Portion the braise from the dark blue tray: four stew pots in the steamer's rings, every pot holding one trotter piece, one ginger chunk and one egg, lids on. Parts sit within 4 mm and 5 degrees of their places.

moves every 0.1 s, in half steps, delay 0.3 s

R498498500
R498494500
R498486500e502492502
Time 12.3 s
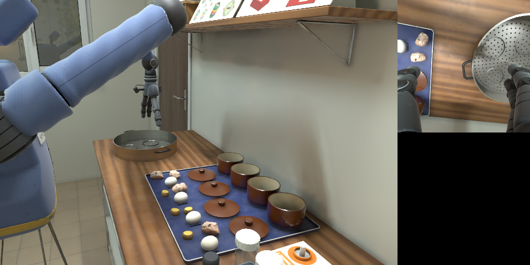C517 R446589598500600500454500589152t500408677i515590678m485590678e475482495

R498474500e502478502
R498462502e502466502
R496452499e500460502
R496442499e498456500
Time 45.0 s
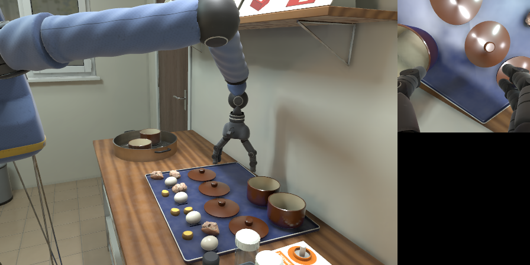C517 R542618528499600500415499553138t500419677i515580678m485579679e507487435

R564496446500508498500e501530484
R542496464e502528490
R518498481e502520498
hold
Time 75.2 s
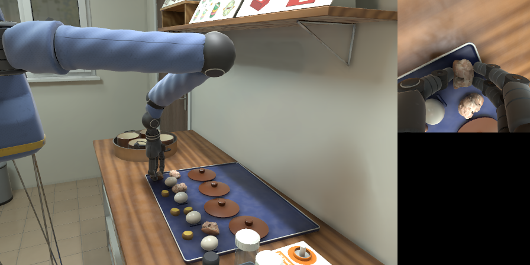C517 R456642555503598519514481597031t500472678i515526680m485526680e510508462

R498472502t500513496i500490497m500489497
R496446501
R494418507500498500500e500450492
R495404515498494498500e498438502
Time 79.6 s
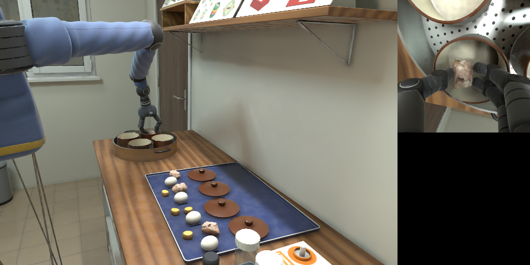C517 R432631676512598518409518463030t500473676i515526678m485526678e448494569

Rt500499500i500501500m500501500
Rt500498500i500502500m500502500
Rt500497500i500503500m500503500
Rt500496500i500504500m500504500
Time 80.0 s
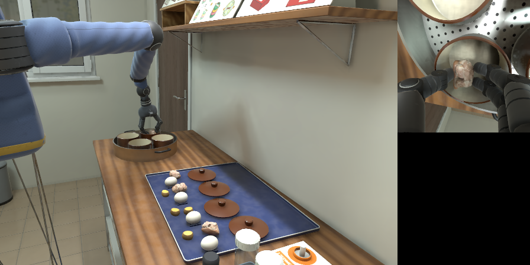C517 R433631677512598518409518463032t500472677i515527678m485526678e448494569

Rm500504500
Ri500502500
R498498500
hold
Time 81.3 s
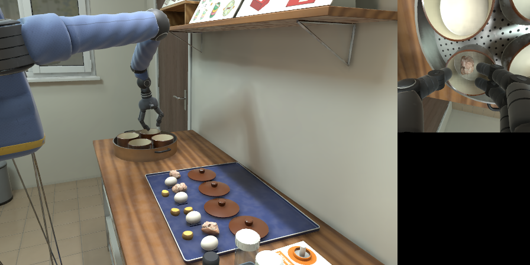C517 R436618667511598517409517463042t500467677i515532678m485532679e456484562

R537496391493500505500
R539500392493502505500e558488428
R539500392493502505500e554488427
R537500391493502505500e553490423
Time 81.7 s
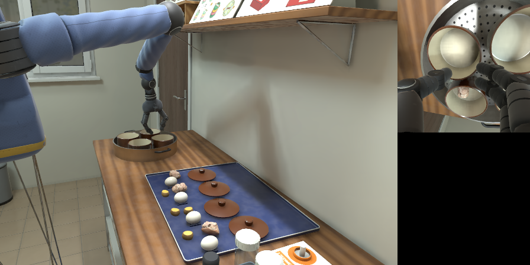C517 R444618644509599514408514463042t500467677i515532678m485532679e470479547

R537502391493500503500e551494423
R537504389493500503500e550496418
R537506391493502505500e545498419
R536510393493502505500e541500421
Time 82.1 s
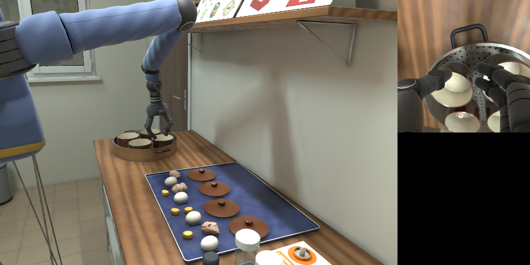C517 R452618622507599511407510464042t500467677i515532678m485532679e482476530

R538512396493500503500
R536514395493500503500
R536518395493502503500e544530407
R536520395493502503500e545546399
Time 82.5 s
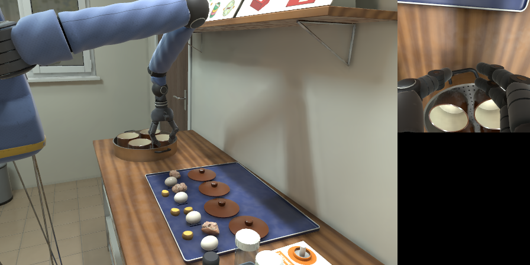C517 R461620599504600507407507464042t500467677i515532678m485532679e492474513

R536524395493502505500e542558394
R533526399e536560393
R528522414495500503500e527546410
R522516431496500501500e516524434
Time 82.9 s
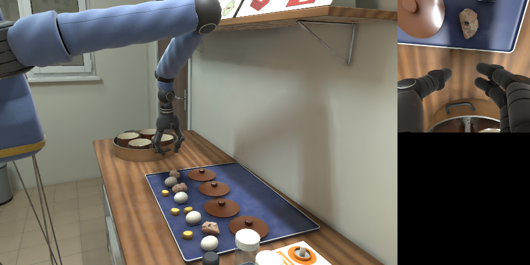C517 R469624576502600503407503464042t500467677i515532678m485532679e501479493

R510508461
hold
hold
hold
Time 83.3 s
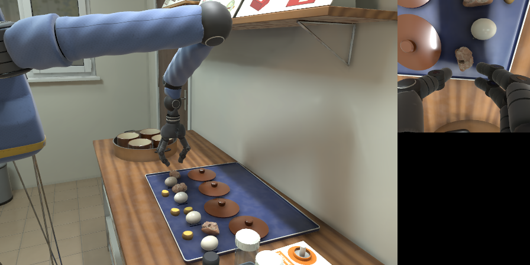C517 R475629559500600501407500464042t500467677i515532678m485532679e507487473

R501518494498488500500t500496500i500504500m500503500
R502538488500478500500t500493500i500507500m500506500e506542491
R500550490500476500500e509564486
R499548494500482500500e506558493
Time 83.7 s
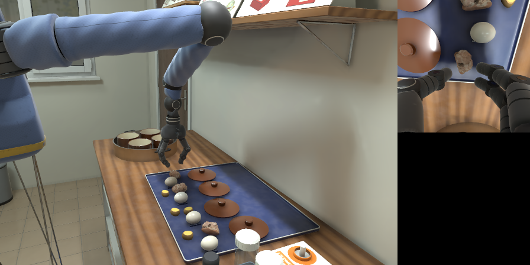C517 R475629559500600500407500464042t500467677i515532678m485532679e507487472

R498540498500490500500e504538503
R498528502
R496512501
hold
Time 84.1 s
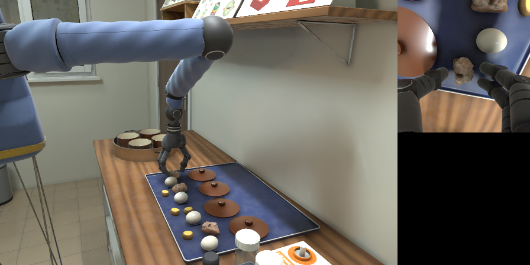C517 R476640557500600500413499450055t500461677i515538678m485538679e508497471

R498496500
hold
Rt500505500i500495500m500495500
Rt500512500i500488500m500487500
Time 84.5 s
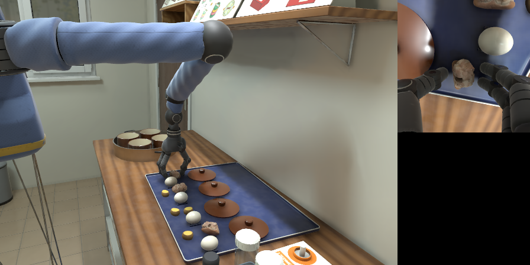C517 R476643557500600500414500450055t500460677i515539678m485538679e508500472

Rt500512500i500488500
Rt500513500i500487500m500487500
Rt500512500i500487500m500488500
Rt500503498i500499499m500497498
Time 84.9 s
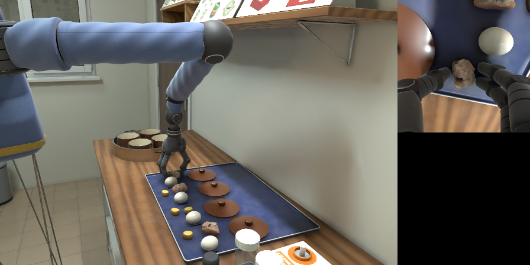C517 R476643557500600500414500450041t500467677i515532678m485531679e508500472

Rt500506497i500497498m500494497
Rt500511494i500494496m500491495
R498494502i500493497
R498472502t500512496i500491497m500490497
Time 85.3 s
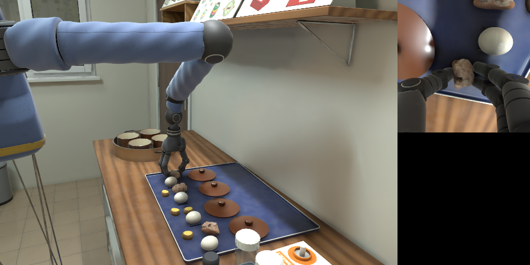C517 R476643557500600500414500450031t500472678i515526679m485526679e508499472

R496444501
R493416507i500492498
R487400516500498498500e495442497
R469410541e490444529
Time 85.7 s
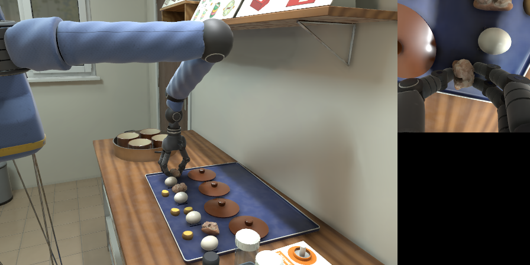C517 R476640557500600500414500450030t500473676i515526677m485525678e508499471

R450432565503498496500e486460560
R436462583503496496500
R430482590505496497500
R428496591505496497500
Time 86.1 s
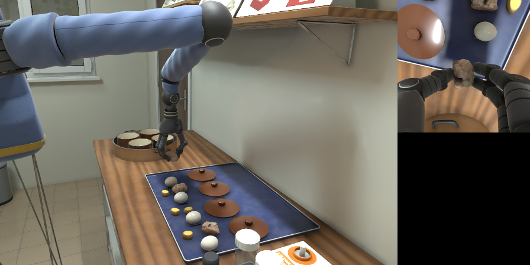C517 R471622563501600501414502449029t500473676i515526678m485525678e507487472

R428496591505496495500e470506604
R428496591505496495500e466504603
R428496591505496495500e463504599
R428496591507496497500e460510594
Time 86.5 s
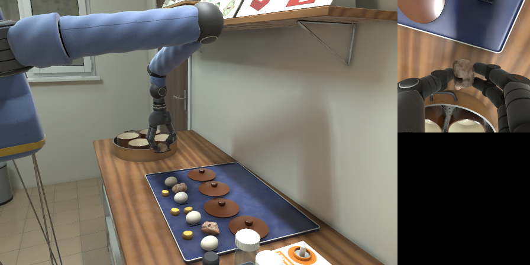C517 R458618582504600504416505446029t500473676i515526678m485525678e503486491

R430496594507496497500e457508591
R430496592507496495500
R428496591505496495500
R428494591505496495500
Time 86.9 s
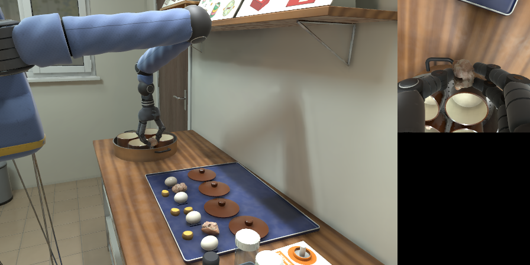C517 R443618601506600508417510445029t500473676i515526678m485525678e495486513

R428496593507496495500e442506584
R430496592507496495500
R428494591507496495500
R428496591
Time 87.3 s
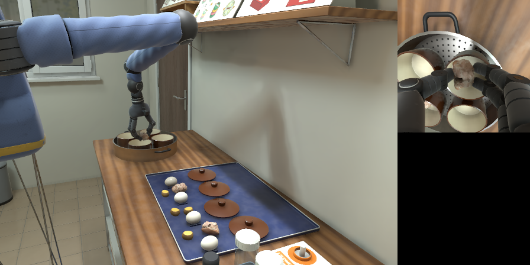C517 R429618621509599511419514442029t500473676i515526678m485525678e483488533

R428498591507498497500e427512577
R431508588507496495500
R438522581
R459546551
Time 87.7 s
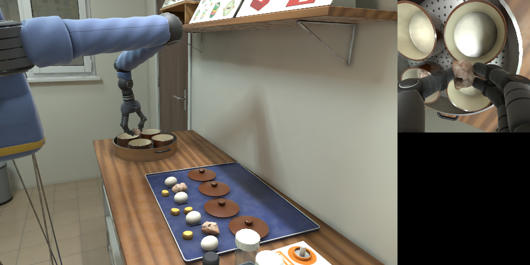C517 R415618640511598514421517441029t500473676i515526678m485525678e469489551

R481558521
R497550504
R500532498
hold
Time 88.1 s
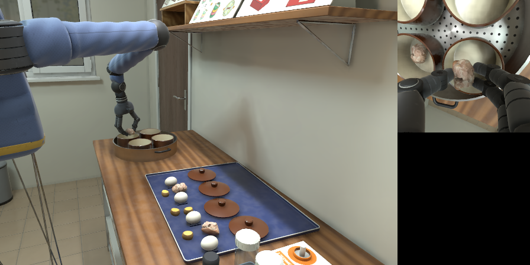C517 R404625655513598516422520441029t500473676i515526678m485525678e455494564

R498502498
hold
hold
hold
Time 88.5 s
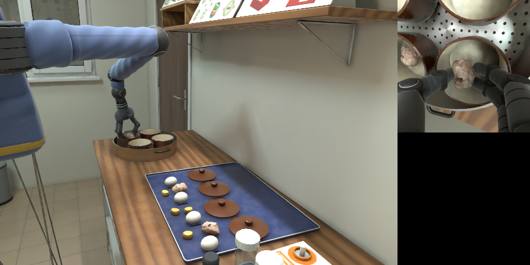C517 R404631655513598517422521441029t500473676i515526678m485525678e454500565

hold
R498498498
hold
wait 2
R500498500t500506499i500496499m500495499
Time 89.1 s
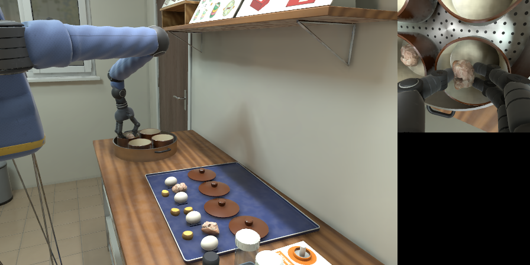C517 R404631655513598517422521441029t500473676i515526678m485525678e455500565

R502498500t500501500i500499500m500499500
Rt500499500i500502500m500501500
Rt500498500i500503500m500503500
Rt500497500i500504500m500504500
hold
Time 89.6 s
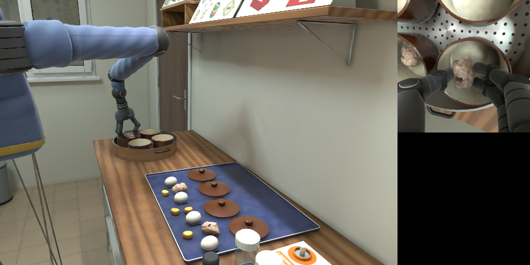C517 R405631655513598517422521441031t500472677i515526678m485526678e455500565

Rm500503500
Rt500498500
Ri500501500
Ri500501500m500501500
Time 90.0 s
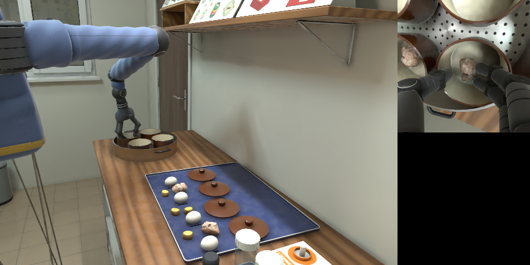C517 R405631655513598517422521441038t500469677i515530678m485530678e455500565

hold
hold
hold
hold
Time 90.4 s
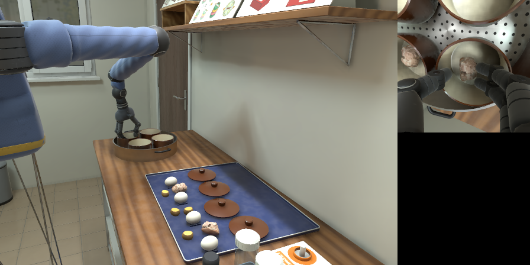C517 R405631655513598517422521441041t500468677i515531678m485531678e455500565

hold
R498462498
R502430492e508452489
R518428463
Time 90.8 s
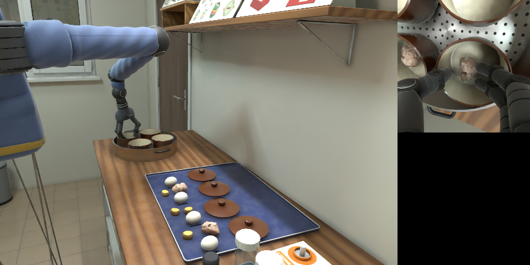C517 R405631655513598517422521441041t500467677i515531678m485531678e455500565

R535452430498498502500
R550474408
R555490401496498501500
R556500399496498501500e568488426
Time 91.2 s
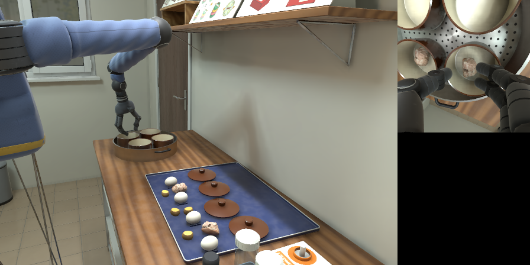C517 R407620650513598518422521441041t500467677i515531678m485531678e458492562

R554500399495498503500e567490422
R552498398e566494418
R552498398495500503500e562496415
R552500398e556496416
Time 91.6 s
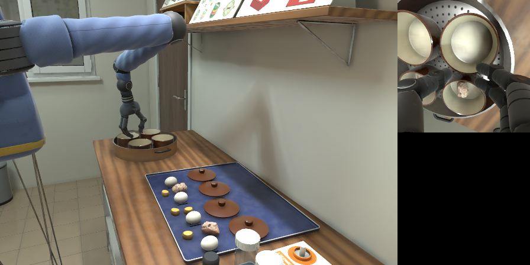C517 R419618629512598516423519439041t500467677i515531678m485531678e473488547

R554500399496498501500
R551500400496498501500
R551502400493498503500
R551502400e545498403
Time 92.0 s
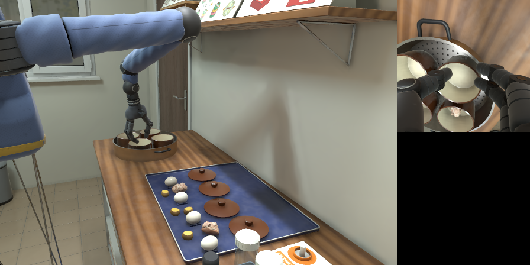C517 R430618608510598515423517438041t500467677i515531678m485531678e486486528

R554502399496498501500e542496396
R551502400496498501500e541500390
R552506398e538506385
R551504400496500501500e532504386
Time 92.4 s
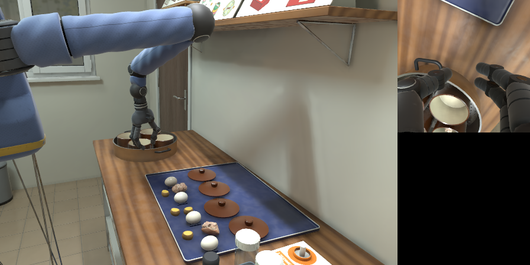C517 R441618587508599513424514437041t500467677i515531678m485531678e497485508

R551506400495498503500e527506381
R551506402495498503500e521506380
R551506400e515508378
R551506400496498501500
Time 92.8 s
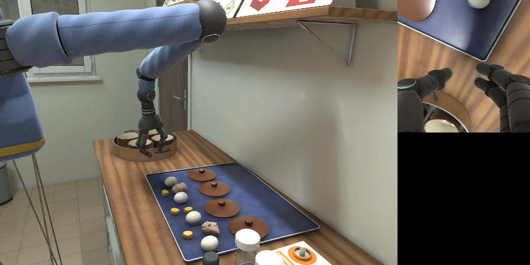C517 R453620565507599510424512436041t500467677i515531678m485531678e505485485

R553504401
R551506400496498501500e500514371
R552506398496500501500e492510370
R551506400496500501500e485510372
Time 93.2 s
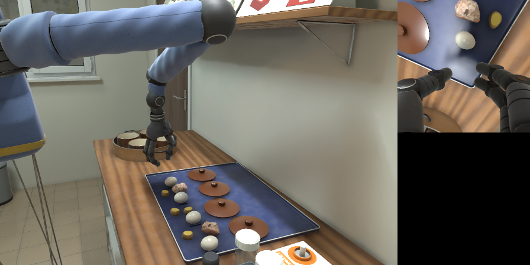C517 R464622544505600509425509434041t500467677i515531678m485531678e508486459

R551506400496498501500e480516371
R553504403496498501500e475516374
R551506402e469516381
R551506400496500501500e464524378
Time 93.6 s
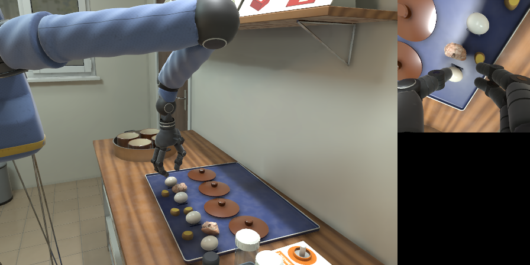C517 R475624522504600507426507433041t500467677i515531678m485531678e507488431

R551504402496498501500e457550373
R551508400496498501500e450568375
R551506400
R551506400496498499500
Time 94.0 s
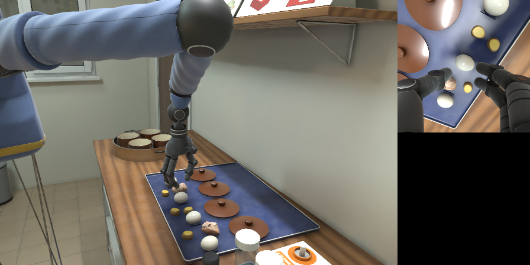C517 R487625501502600505426505432041t500467677i515531678m485531678e500492405

R553504401496498499500
R551504402496500501500
R550504404496500501500
R544506415
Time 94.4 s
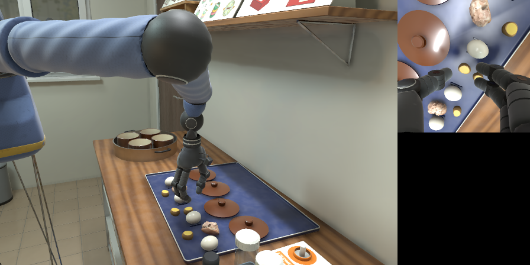C517 R498627480501600503428503431041t500467677i515531678m485531678e489502380

R534504434496498499500
R518500463
R504496489
hold
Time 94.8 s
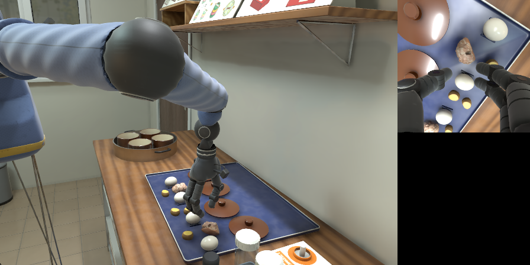C517 R509629461500600501428501431041t500467677i515531678m485531678e478507365

hold
hold
hold
hold
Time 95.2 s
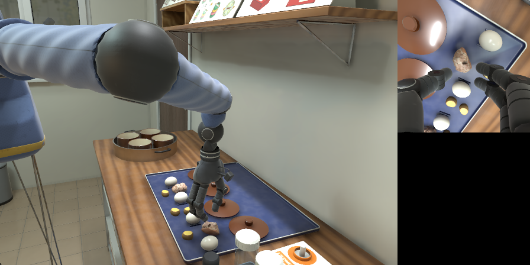C517 R510629458500600500428500430041t500467677i515531678m485531678e476508362

R498496502
R497496504
hold
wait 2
R504518499500502500500t500492500i500508500m500508500e505496505
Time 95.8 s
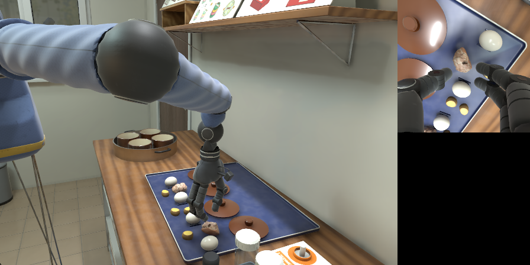C517 R510629458500600500428500430041t500467677i515531678m485531678e477507363

R511538496t500490500i500510500m500509500e512498513
R511550498500502500500
R504550499t500496500i500504500
R500538500500502498500
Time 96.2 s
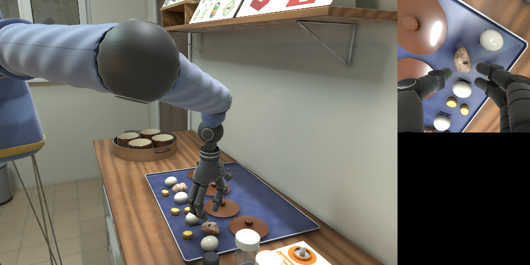C517 R511630458500600500428500431044t500466677i515532678m485533678e477507363

R498526500
R496512499
hold
hold
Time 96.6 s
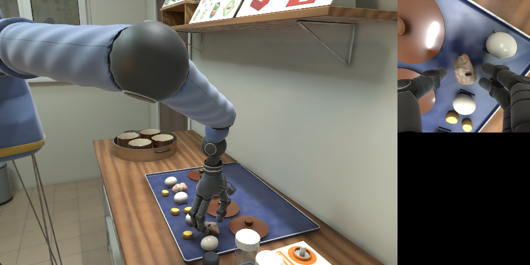C517 R513641458500600500427500432060t500458677i515540678m485540678e480508367

hold
Rt500504500i500496500m500495500
Rt500512500i500488500m500488500
Rt500512500i500488500m500488500
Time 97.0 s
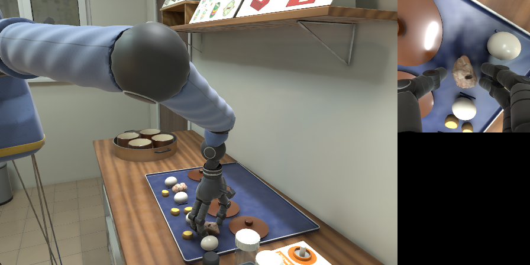C517 R513643457500600500427500432060t500458677i515540678m485540678e480508367

Rt500512500i500488500m500487500
Rt500512500i500488500m500487500
Rt500499500i500488500m500501500
Rt500503498i500500499m500496498
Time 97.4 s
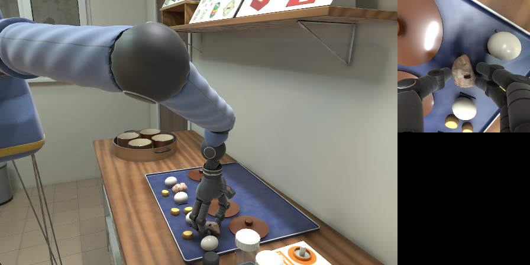C517 R513643457500600500427500432040t500468677i515530678m485531679e480508367

Rt500507496i500500498m500492496
Rt500513496i500499498m500490497
Rt500509498i500498499m500492498
R498492502i500497499
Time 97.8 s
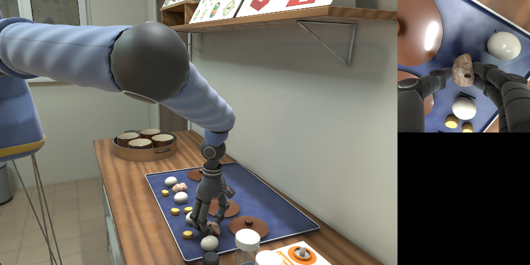C517 R513643457500600500427500432033t500470677i515523678m485528679e480508367

R498472502i500496499m500491498
R498448502m500490497
R494418507
R490402516t500509498i500495499m500489497
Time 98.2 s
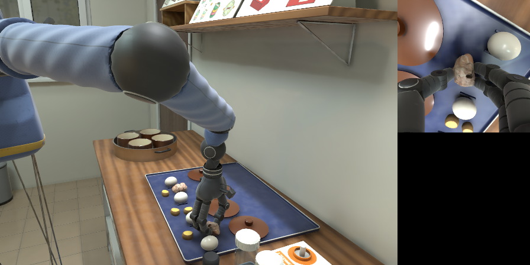C517 R513642457500600500427500432031t500473676i515525677m485528679e480508367

R484410546502500500500t500510497i500494498m500488497
R477430573502502500500t500511496
R470458594i500493498m500487496
R466482605500502498500
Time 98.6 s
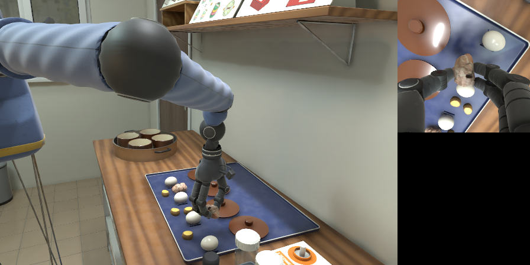C517 R512626460501600501427501432031t500473676i515524677m485528678e477507364

R463494609502500498500t500511497e554480583
R464496607504500499500
R464494607505502497500
R462496604
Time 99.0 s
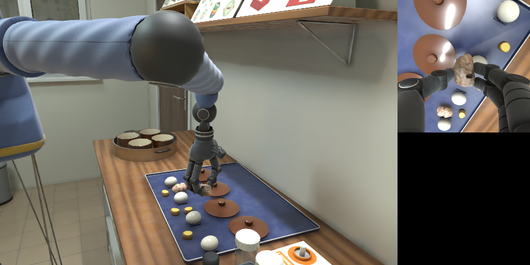C517 R506619480502600502426502433030t500473676i515524677m485528678e486503375

R463494609504502499500e542490592
R464496607504500499500e538486594
R464494607504500499500e534492595
R464496607504502499500e530494600
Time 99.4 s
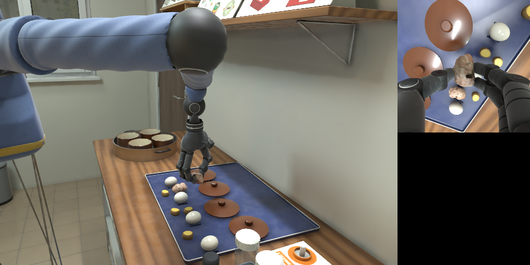C517 R499618502503600504425505434030t500473676i515524677m485528678e497500395

R464496607505502497500e526500601
R464494607e522496601
R464496607505500497500e517500604
R464496607505502497500e513500605
